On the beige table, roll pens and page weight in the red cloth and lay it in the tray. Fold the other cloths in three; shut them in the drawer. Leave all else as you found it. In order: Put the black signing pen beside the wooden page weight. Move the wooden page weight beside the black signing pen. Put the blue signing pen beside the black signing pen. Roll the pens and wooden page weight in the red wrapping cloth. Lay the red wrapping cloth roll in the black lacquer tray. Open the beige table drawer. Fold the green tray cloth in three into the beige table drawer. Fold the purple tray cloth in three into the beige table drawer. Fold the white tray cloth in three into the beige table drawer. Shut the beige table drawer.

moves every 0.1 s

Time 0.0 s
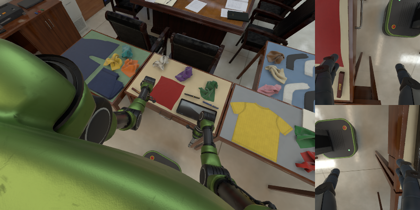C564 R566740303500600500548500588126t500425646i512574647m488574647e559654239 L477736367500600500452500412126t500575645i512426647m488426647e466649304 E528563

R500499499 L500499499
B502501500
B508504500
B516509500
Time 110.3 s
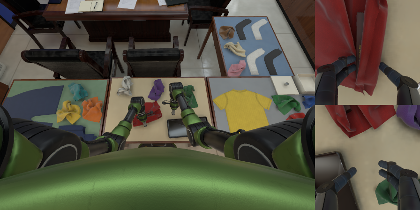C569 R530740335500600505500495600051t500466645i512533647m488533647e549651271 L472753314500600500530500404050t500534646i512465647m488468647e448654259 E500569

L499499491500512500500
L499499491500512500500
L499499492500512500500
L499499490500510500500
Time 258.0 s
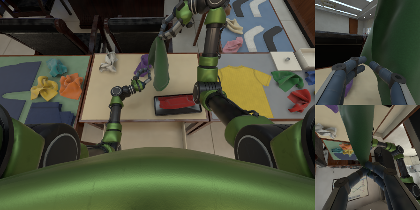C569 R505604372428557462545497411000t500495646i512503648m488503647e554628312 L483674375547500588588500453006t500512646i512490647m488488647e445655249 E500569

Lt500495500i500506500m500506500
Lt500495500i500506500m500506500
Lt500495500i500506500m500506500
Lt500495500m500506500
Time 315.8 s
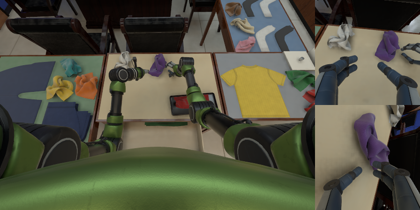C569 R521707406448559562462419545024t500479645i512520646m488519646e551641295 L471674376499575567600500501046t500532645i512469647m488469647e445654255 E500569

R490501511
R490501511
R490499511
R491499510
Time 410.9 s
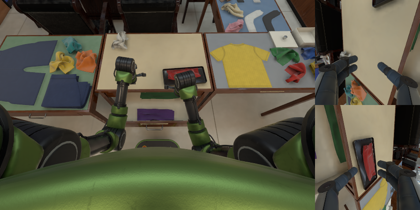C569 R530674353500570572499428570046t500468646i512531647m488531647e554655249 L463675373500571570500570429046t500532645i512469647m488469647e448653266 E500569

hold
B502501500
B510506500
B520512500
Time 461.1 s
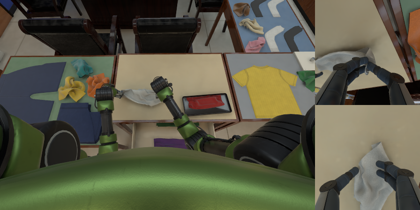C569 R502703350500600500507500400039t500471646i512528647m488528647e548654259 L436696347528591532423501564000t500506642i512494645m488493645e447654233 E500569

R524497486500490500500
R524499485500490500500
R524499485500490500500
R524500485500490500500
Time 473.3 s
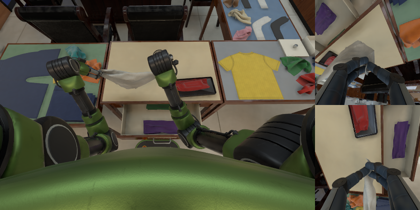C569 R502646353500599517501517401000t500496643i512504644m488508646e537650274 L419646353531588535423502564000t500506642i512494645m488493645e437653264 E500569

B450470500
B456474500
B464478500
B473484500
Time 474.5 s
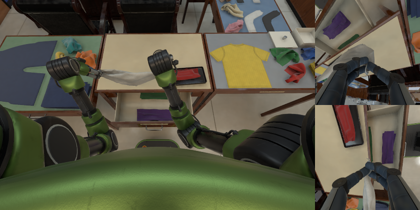C569 R502646353500598517501517402000t500496643i512504644m488508646e539650272 L419646353531588535423502564000t500506642i512494645m488493645e439653262 E500569

hold
hold
hold
hold
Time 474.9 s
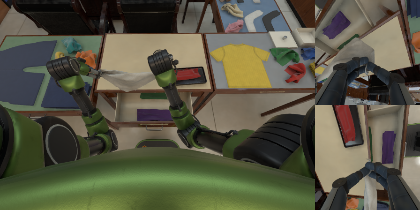C569 R502646353500599517501517401000t500496643i512504644m488508646e539650271 L419647353532588535423502564000t500506642i512494645m488493645e439653261 E500569

hold
hold
hold
hold
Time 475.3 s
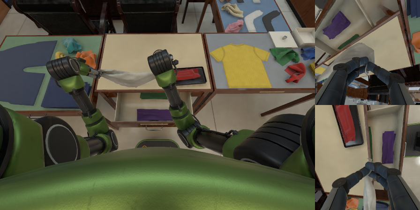C569 R502646353500599517501517401000t500496643i512504644m488508646e539650271 L419647353532588535423502564000t500506642i512494645m488493645e439653261 E500569

hold
hold
hold
hold
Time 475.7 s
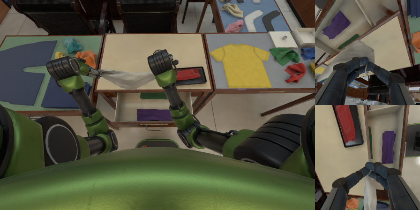C569 R502646353500599517501517401000t500496643i512504644m488508646e539650271 L419647353532588535423502564000t500506642i512494645m488493645e439653261 E500569

hold
hold
hold
hold
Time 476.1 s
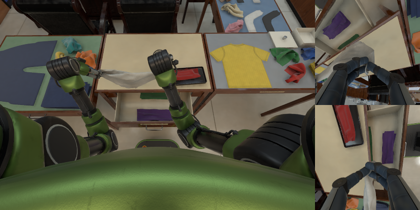C569 R502646353500599517501517401000t500496643i512504644m488508646e539650271 L419647353532588535423502564000t500506642i512494645m488493645e439653261 E500569

hold
hold
hold
hold
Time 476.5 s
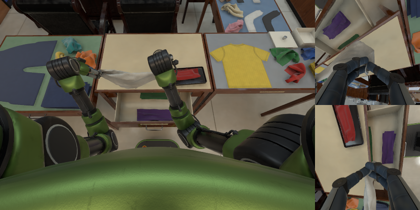C569 R502646353500599517501517401000t500496643i512504644m488508646e539650271 L419647353532588535423502564000t500506642i512494645m488493645e439653261 E500569

hold
hold
hold
hold
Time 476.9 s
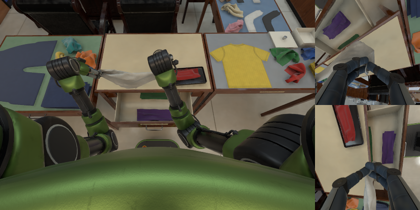C569 R502646353500599517501517401000t500496643i512504644m488508646e539650271 L419647353532588535423502564000t500506642i512494645m488493645e439653261 E500569

hold
hold
hold
hold
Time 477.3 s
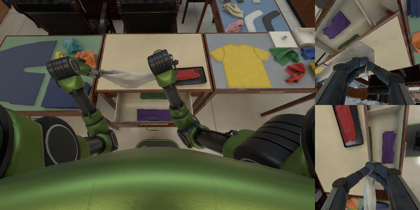C569 R502646353500599517501517401000t500496643i512504644m488508646e539650271 L419647353532588535423502564000t500506642i512494645m488493645e439653261 E500569

hold
hold
hold
hold
hold
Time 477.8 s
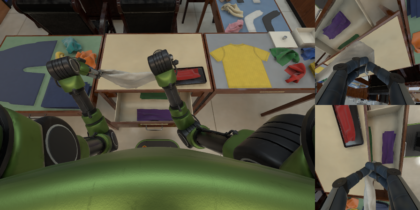C569 R502646353500599517501517401000t500496643i512504644m488508646e539650271 L419647353532588535423502564000t500506642i512494645m488493645e439653261 E500569

hold
hold
hold
hold
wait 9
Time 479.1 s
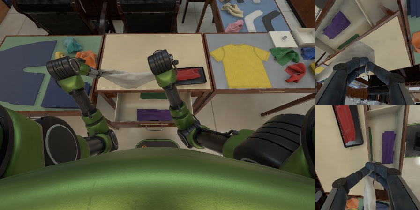C569 R502646353500599517501517401000t500497643i512504644m488508646e539650271 L419647353532588535423502564000t500506642i512494645m488493645e439653261 E500569

hold
hold
hold
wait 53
R501510492 L501510492
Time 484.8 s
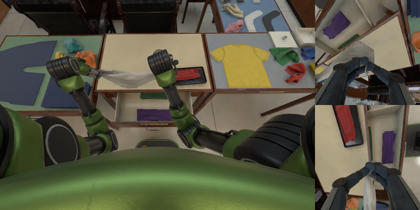C569 R502646353500599517501517401000t500496643i512504644m488508646e539650271 L419647353532588535423502564000t500506642i512494645m488493645e439653261 E500569

R501521485 L501521485
R501530480 L501529480
R501532481 L501531481
R500533485501500500500 L500532485
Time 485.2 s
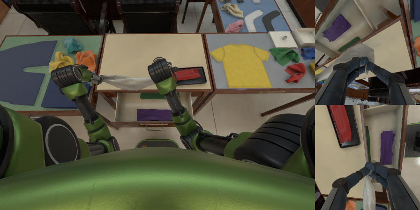C569 R502654348500599517501517401000t500496643i512504644m488508646e543652264 L419654348532588535423502564000t500506642i512494645m488493645e443655252 E500569

R499533491 L499533491
R499532499502500500500 L499532499500499500500
R499529506503500500500 L498530505
R498526514504500500500 L498526514500498500500
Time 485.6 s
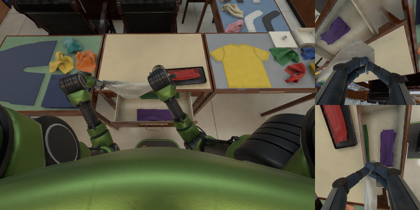C569 R502665347500598519501519402000t500496643i512504644m488508646e547654258 L419665347532588535423502564000t500506642i512494645m488493645e446655246 E500569

R498522521504500500500 L497522521
R497519527505500501500 L497518528501498501500
R497517531505500501500 L496517532501498501500
R497518532505500500500 L496518533500497501500
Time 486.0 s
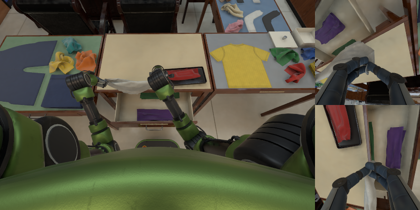C569 R501672356500597523501523403000t500496643i512504644m488508646e547653259 L417672355531588536422502562000t500506642i512494645m488493645e444655250 E500569

R497520531505500500500 L496519532
R497522530505500500500 L496521530500498500500
R497523529505500500500 L497522529501498500500
R498523528505500500500 L497523529501498500500
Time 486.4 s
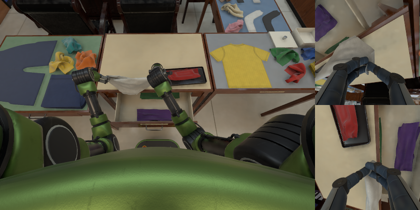C569 R500679366500596528501528404000t500496643i512504644m488508646e545653263 L416679366530588536420502560000t500506642i512494645m488493645e441654257 E500569

R498523528505500501500 L498523528
R498522528504500501500 L497522528500498500500
R498522527504500500500 L498521527
R498520526504500500500 L497520526501498500500
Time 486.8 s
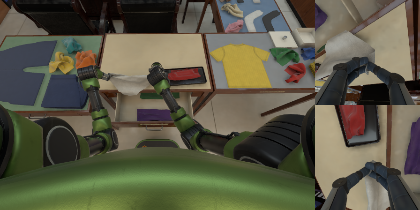C569 R499687376500595532500532405000t500496643i512504644m488508646e543652268 L415687375529588536419503559000t500506642i512494645m488493645e439653264 E500569

R499520525 L498519526
R498519525503500501500 L498519525501498501500
R498519525503500500500 L498518525
R498518525504500500500 L498518525
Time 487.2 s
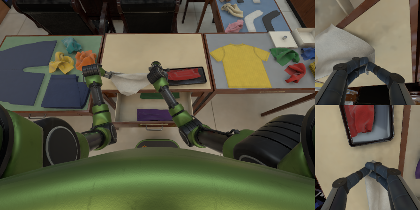C569 R498694384500594535500535406000t500496643i512504644m488508646e541650273 L414694384528588537418502558000t500506642i512494645m488493645e438651270 E500569

R499517525504500500500 L498516525500499500500
R499515525504500501500 L498514526500498500500
R499513525504500501500 L498513526
R498511526504500500500 L498511526
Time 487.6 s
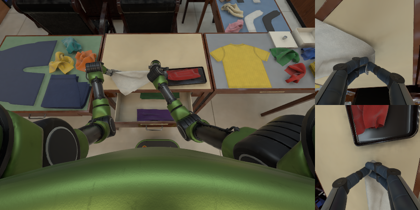C569 R497699393500592539500539408000t500496643i512504644m488508646e538647279 L413700393528588537417502556000t500506642i512494645m488493645e436649278 E500569

R498510526504499500500 L497510526501498500500
R498510526 L497509527
R498509525503500500500 L497508525
R499505517 L499505518500499501500
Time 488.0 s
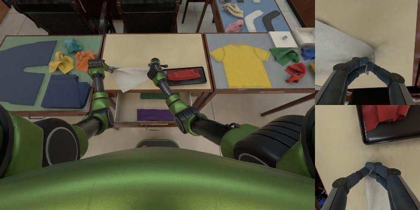C569 R496703402500591542501542409000t500496643i512504644m488508646e535643287 L412703402528588538417502555000t500506642i512494645m488493645e434645287 E500569

R499502509
hold
hold
hold
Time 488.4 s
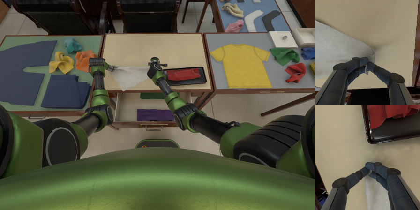C569 R496704404500590543500543410000t500496643i512504644m488508646e534642289 L412704404527588538416502554000t500506642i512494645m488493645e434643290 E500569

R501499499
hold
hold
hold
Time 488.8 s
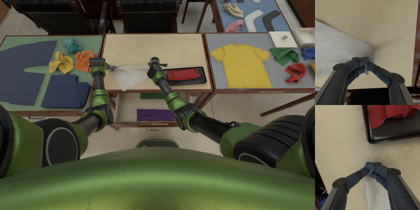C569 R496704404500590543500543410000t500496643i512504644m488508646e534642289 L412704404527588538416502554000t500506642i512494645m488493645e434643290 E500569

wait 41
L501502499
L501505499
L501507499
L501508499t500494498
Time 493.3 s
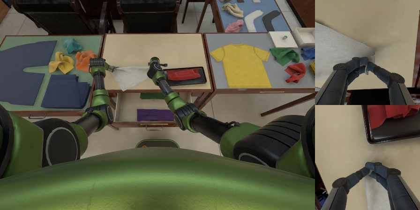C569 R496704404500590543500543410000t500496643i512504644m488508646e534642289 L412706404527588538416502554000t500506642i512494645m488493645e434643290 E500569

Lt500499500i500500499m500501499
Lt500510502i500490501m500491501
L501500499t500517503i500484501m500485501
Lt500517503i500485502m500485502
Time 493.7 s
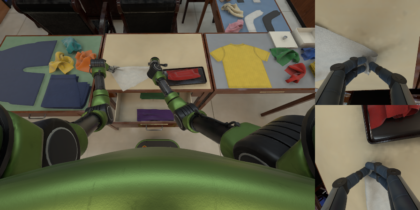C569 R496704404500590543500543410000t500496643i512504644m488508646e534642289 L412707404527588538416502554011t500514644i512486646m488486646e434643290 E500569

Lt500510501
Lm500496500
hold
hold
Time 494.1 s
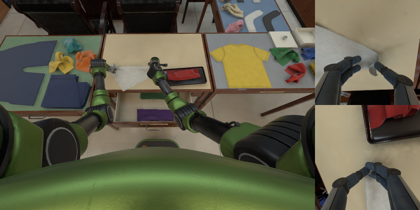C569 R496704404500590543500543410000t500496643i512504644m488508646e534642289 L412707404527588538416502554030t500524645i512477647m488477647e434643290 E500569

hold
hold
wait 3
L500497499
L498490499
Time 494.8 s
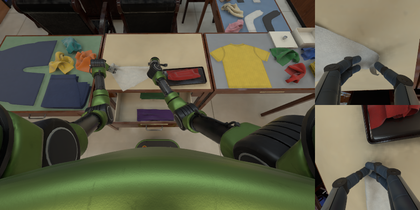C569 R496704404500590543500543410000t500496643i512504644m488508646e534642289 L412707404527588538416502554030t500524645i512477647m488477646e434643290 E500569

L496481498
L496475496
L497474494500499500500t500504500i500496500m500495500
L499477491502494499500t500513500i500487500m500487500
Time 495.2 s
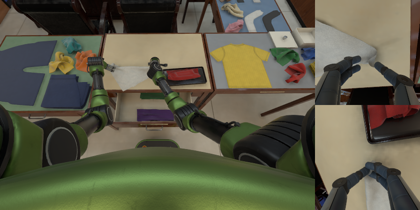C569 R496704404500590543500543410000t500496643i512504644m488508646e534642289 L410701403527588538416502554032t500525645i512476647m488476646e433644289 E500569

L501480488504488498500t500516500i500484499m500484500
L504484485506484497500
L506485484507482497500i500493500m500493500
L507487483507481497500i500497500
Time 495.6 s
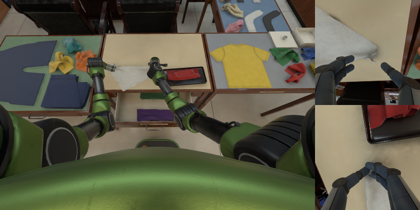C569 R496704404500590543500543410000t500496643i512504644m488508646e534642289 L411695400522585547409501541062t500540645i512461646m488461647e436647282 E500569

L508488482507481497500
L507488482506481497500
L507488482507481497500
L507488482507481497500
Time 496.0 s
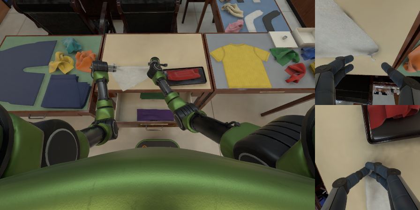C569 R496704405500590543500543410000t500496643i512504644m488508646e534642289 L413691394514581557402503520063t500541645i512460646m488460647e440650274 E500569

L507488482507481497500
L508489482506481497500
L508491481506482497500
L509494480507483493500
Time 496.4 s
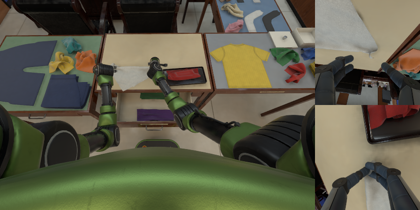C569 R496704405500590543500543410000t500496643i512504644m488508646e534642289 L415688389503576565400505499064t500541645i512460646m488460647e442652267 E500569

L510497478507484488500
L510500477508485484500
L510501476508486482500
L511503476508486482500
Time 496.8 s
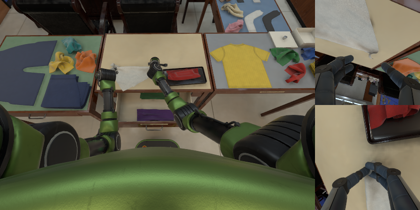C569 R496704405500590543500543410000t500496643i512504644m488508646e534642289 L418687382502569572404521483064t500541645i512460646m488460647e444654259 E500569

L511503476508486481500
L512503476508486481500
L512503476508486482500
L512503476508486482500
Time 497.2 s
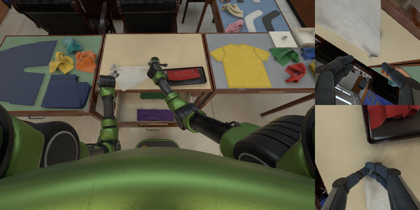C569 R496704405500590543500543410000t500496643i512504644m488508646e534642289 L421688374504562579415543471064t500541645i512460646m488460647e445655250 E500569

L512503476508486482500
L511503476508486482500
L511504476508486482500
L511505476508486482500
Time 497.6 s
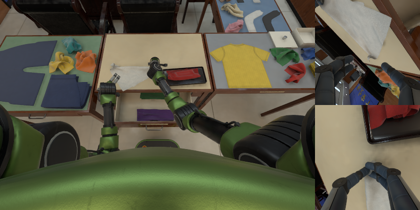C569 R496704405500590543500543410000t500496643i512504644m488508646e534642289 L425689367502554584431562463064t500541645i512460646m488460647e446654241 E500569

L511506477508486481500
L511509478507488482500
L510512479506490482500
L509515480505491482500
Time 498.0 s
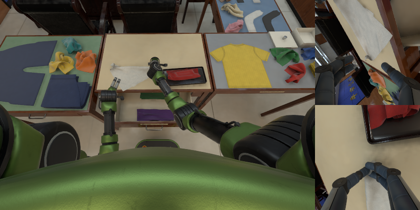C569 R496704405500590543500543410000t500496643i512504644m488508646e534642289 L428692360500546589451577460064t500541645i512460646m488460647e447653232 E500569

L508517480505492482500
L508519481505492482500
L508519481505492482500
L508520481505492482500
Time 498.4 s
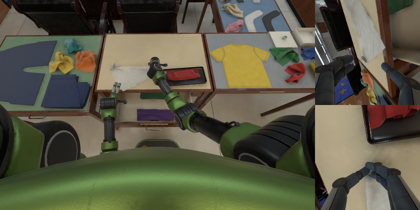C569 R496704405500590543500543410000t500496643i512504644m488508646e534642290 L431698354500541591472588461064t500541645i512460646m488460647e448652225 E500569

L507520481505492482500
L507519483505492482500
L507519485505493483500
L506518490503495488500
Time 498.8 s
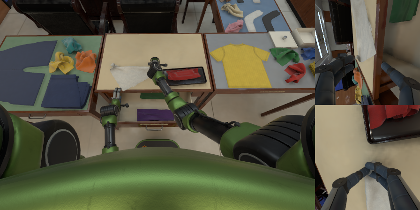C569 R496704405500590543500543410000t500496643i512504644m488508646e534642290 L433705349500536593494593464064t500541645i512460646m488460647e450651220 E500569

L505518495
L504518500
L503518502
L503517504
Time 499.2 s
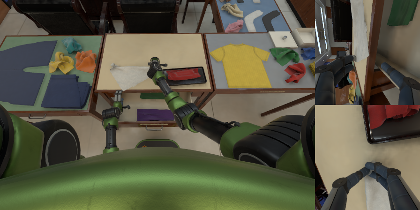C569 R496704405500590543500543410000t500496643i512504644m488508646e534642290 L434711348500535594500594465064t500541645i512460646m488460647e450651221 E500569

L503516504
L502511503
hold
hold
